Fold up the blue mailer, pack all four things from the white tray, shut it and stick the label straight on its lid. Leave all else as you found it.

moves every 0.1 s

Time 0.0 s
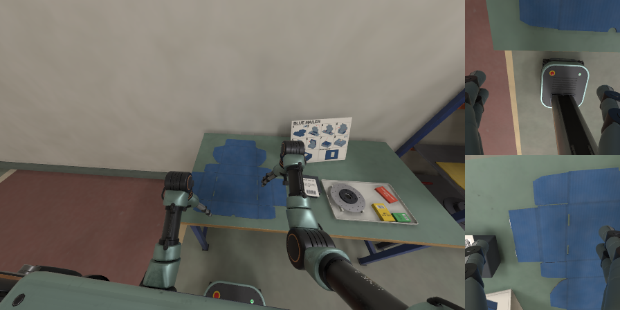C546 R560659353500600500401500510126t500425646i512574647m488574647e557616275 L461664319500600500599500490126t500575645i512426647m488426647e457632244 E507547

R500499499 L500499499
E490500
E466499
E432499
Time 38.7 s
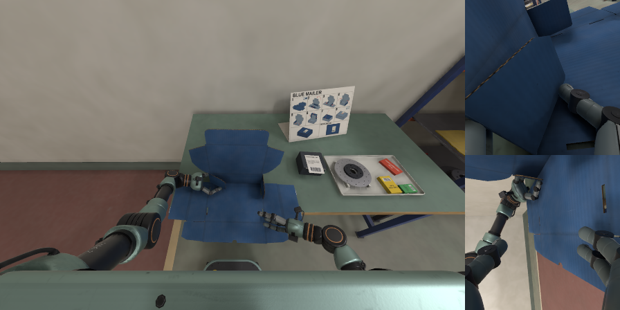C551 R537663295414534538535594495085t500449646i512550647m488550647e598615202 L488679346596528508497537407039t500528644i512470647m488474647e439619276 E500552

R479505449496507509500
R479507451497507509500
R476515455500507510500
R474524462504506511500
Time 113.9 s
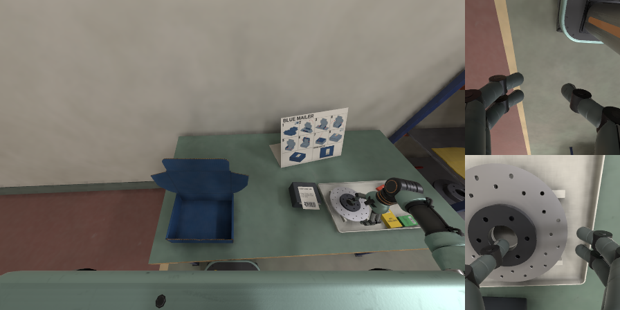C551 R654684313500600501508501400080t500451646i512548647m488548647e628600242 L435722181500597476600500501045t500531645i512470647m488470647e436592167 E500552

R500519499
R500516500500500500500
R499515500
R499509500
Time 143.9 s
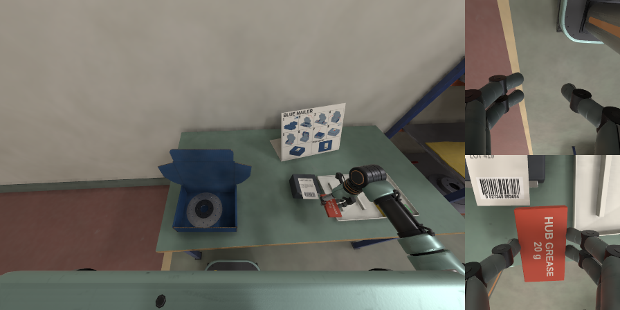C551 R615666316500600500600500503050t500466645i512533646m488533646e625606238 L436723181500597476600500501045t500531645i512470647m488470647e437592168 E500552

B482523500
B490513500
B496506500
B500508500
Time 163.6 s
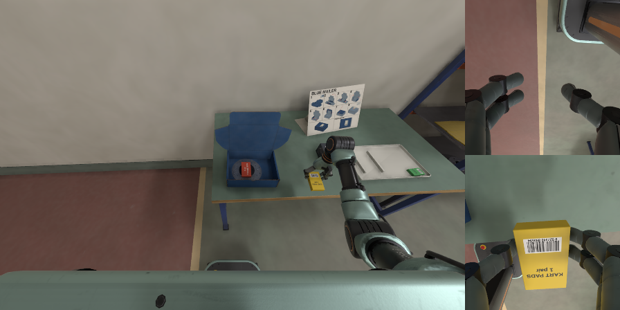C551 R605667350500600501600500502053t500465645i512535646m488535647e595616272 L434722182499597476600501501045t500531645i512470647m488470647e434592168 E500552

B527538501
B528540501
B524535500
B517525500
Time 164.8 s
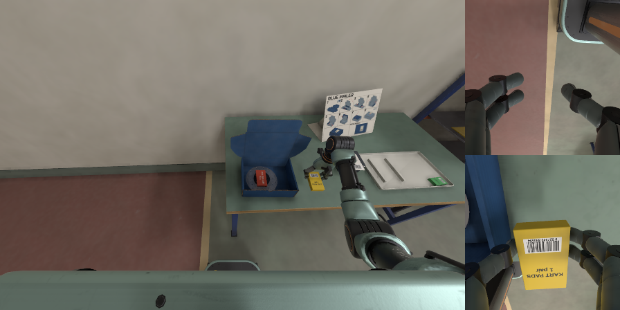C551 R606666349500600500600500502053t500465645i512535646m488535647e598615270 L435722181500597476600500501045t500531645i512470647m488470647e437592166 E500552

hold
R478498505
R454498513
R443498517
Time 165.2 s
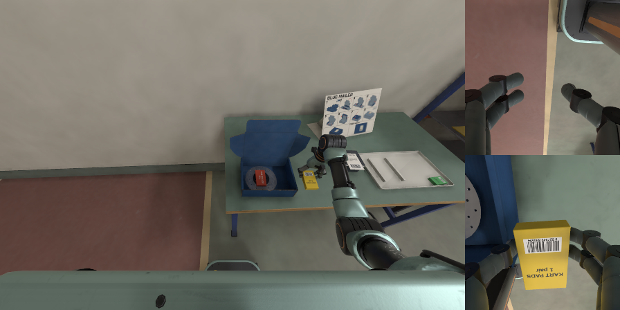C551 R599667351500600500600500502053t500465645i512535646m488535647e589617274 L435722181500597476600501501045t500531645i512470647m488470647e435592167 E500552

R443498516
R445498515500501500500
R447498515t500517496m500485496
R446499515
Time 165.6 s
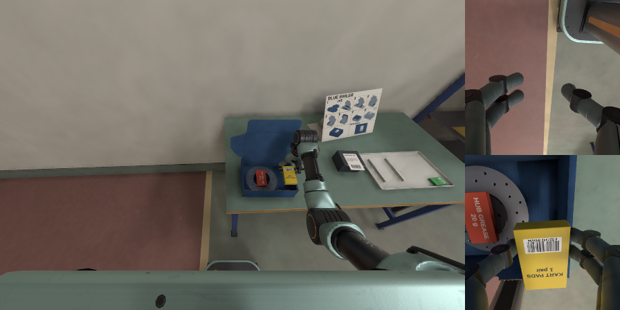C551 R576666358500600500600500501053t500465645i512535646m488535647e572617280 L435722181500597476600500501045t500531645i512470647m488470647e437592166 E500552

R447499514
R447501515
R450506514
R465519509
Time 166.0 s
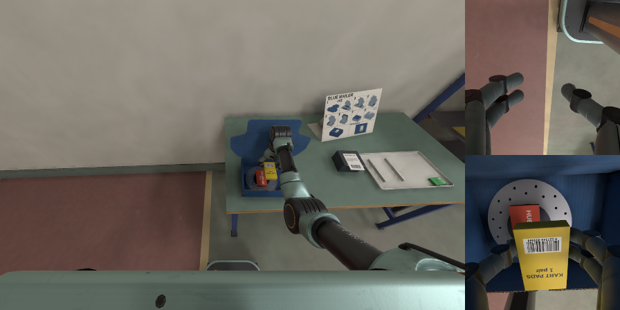C551 R553667364500600500600500501053t500465645i512535646m488535646e556613286 L435722181500597476600500501045t500531645i512470647m488470647e437592166 E500552

R484530503
R497531500
R501527499
R502521500
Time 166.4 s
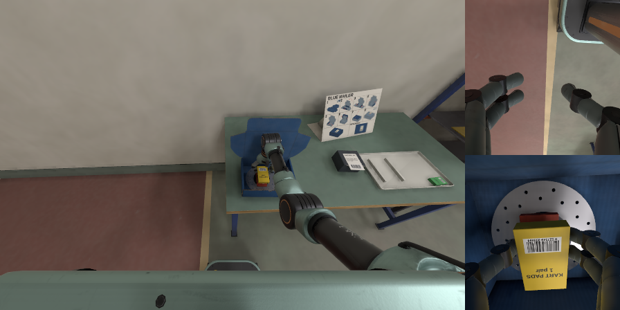C551 R546681366500600500600500501053t500465645i512535646m488535646e554611288 L435722181500597476600500501045t500531645i512470647m488470647e437592166 E500552

R501516499
R500509499
hold
hold
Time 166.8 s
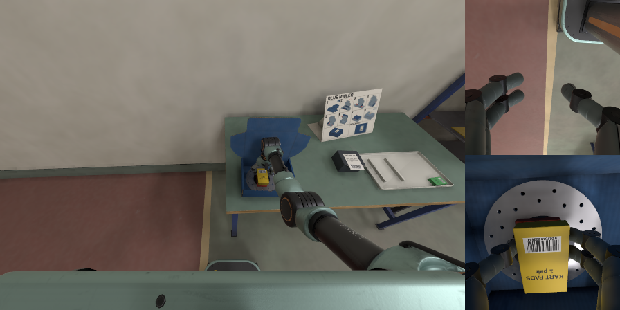C551 R546685366500600500600500501053t500465645i512535646m488535646e555610289 L435722181500597476600500501045t500531645i512470647m488470647e437592166 E500552

hold
Rt500509499i500493499m500493499
Rt500501500i500500501m500500501
Rt500499500i500502500m500501500
Rt500497500i500503500m500503500
Rt500496500i500503500m500503500
Rt500494500i500505500m500505500
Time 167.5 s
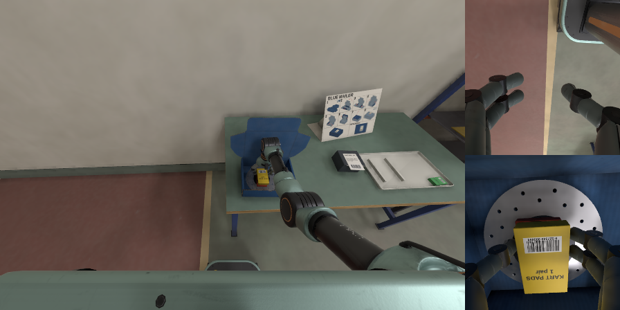C551 R546686366500600500600500501060t500461645i512538647m488538646e555610289 L435722181500597476600500501045t500531645i512470647m488470647e437592166 E500552

Ri500504500m500504500
Rt500497500
hold
hold
R500487500
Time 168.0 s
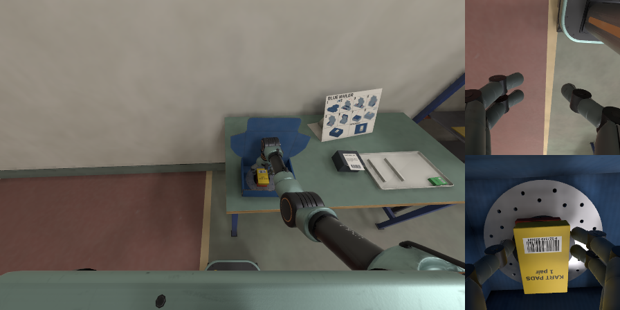C551 R546685366500600500600500501067t500458645i512541647m488541646e555610289 L435722181500597476600500501045t500531645i512470647m488470647e437592166 E500552

R500465500
R507454496
R519459491
R533474486499499500500
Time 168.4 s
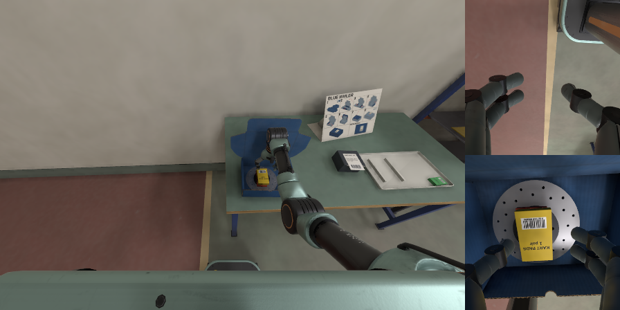C551 R551668364500600501600500501067t500457645i512541647m488541646e556613285 L436722181500597476600500501045t500531645i512470647m488470647e437592166 E500552

R545489482
R551498480499498500500
R553500479
R551500479500498500500
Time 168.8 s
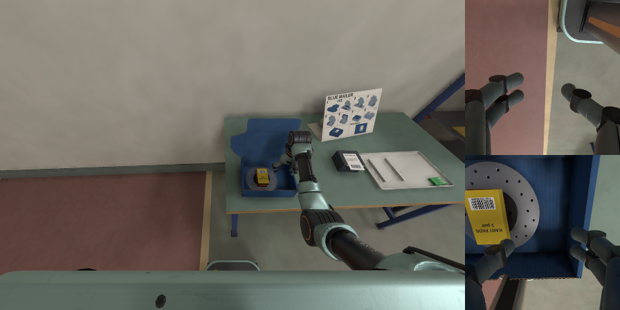C551 R573667356500600500600500503067t500457645i512541647m488541646e569619278 L435722181500597476600500501045t500531645i512470647m488470647e436592166 E500552

R551500479
R551500480500498500500
R551500480
R551500479500499500500
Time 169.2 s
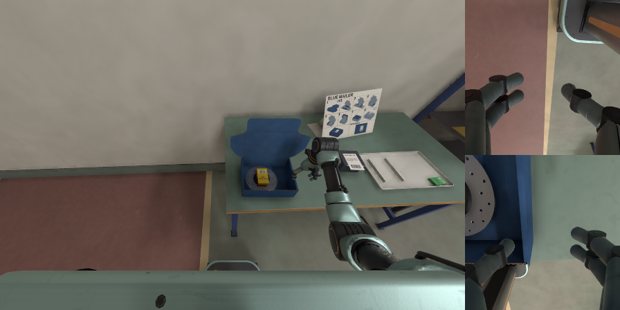C551 R595667348500600501600500506067t500457645i512541647m488541646e588620270 L435722181500597476600500501045t500531645i512470647m488470647e437592166 E500552

R551500479500498500500
R538500485
R520499492
L499500500
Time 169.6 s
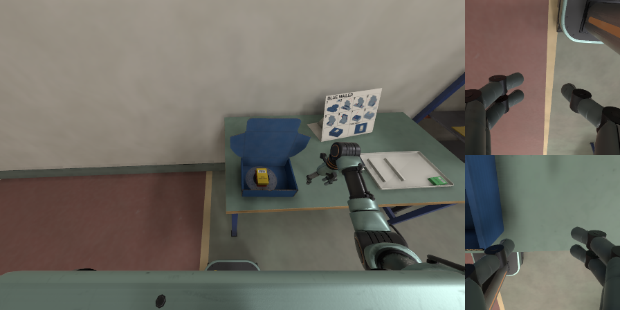C551 R608668343500600501600500508067t500457645i512541647m488541646e601617264 L435722181500597476600500501045t500531645i512470647m488470647e436592167 E500552

hold
hold
hold
hold
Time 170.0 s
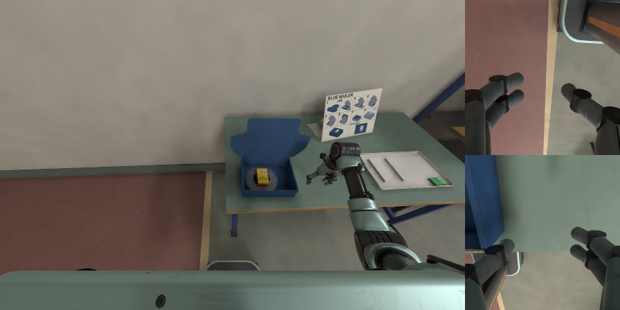C551 R608667343500600500600500508067t500457645i512541647m488541646e602617264 L435722181500597476600500501045t500531645i512470647m488470647e436592166 E500552

B502496500
B504490500
B507482500
R503502501 B510474500
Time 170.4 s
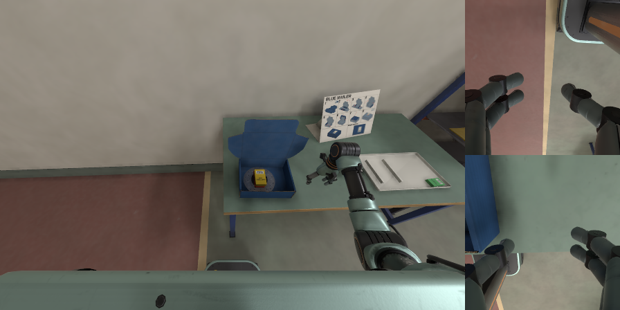C551 R609667343500600501600500508067t500457645i512541647m488541646e603617264 L436723181500597476600500501045t500531645i512470647m488470647e438592167 E500552

B513467500
B515461499
B518455499
B520449499
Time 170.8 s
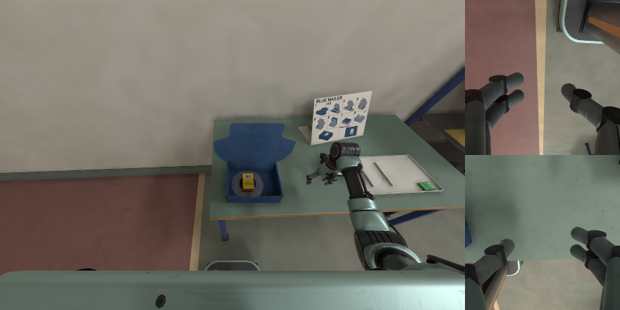C551 R608667343500600501600500508067t500457645i512541647m488541646e599617263 L436723181500597476600500501045t500531645i512470647m488470647e434592166 E500552

B522445500
B523442500
B524439499
B525434499
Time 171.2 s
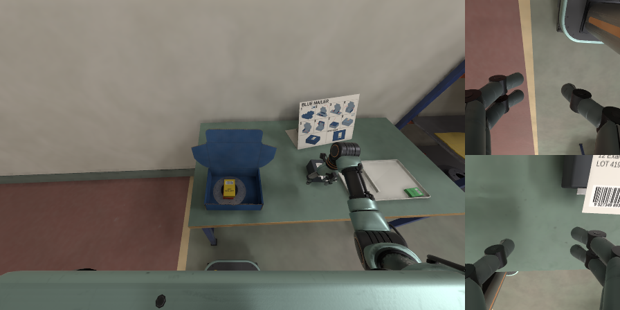C551 R608667343500600500600500508067t500457645i512541647m488541646e598617263 L435722181500597476600500501045t500531645i512470647m488470647e433592165 E500552

B526433499
B527433499
B527433499
B525435499
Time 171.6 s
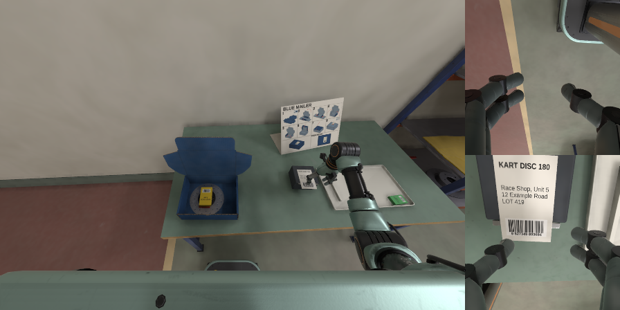C551 R608668343500600500600500508067t500457645i512541647m488541646e597617262 L435722181500597476600501501045t500531645i512470647m488470647e432592165 E500552

B525436499
B524439500
B523443500
B520448499
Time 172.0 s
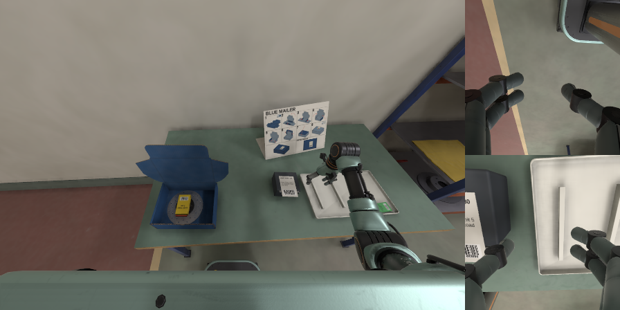C551 R608668343500600500600500508067t500457645i512541647m488541646e598617262 L435722181500597476600501501045t500531645i512470647m488470647e433592165 E500552

B518452499
B516458500
B514466500
B512472499
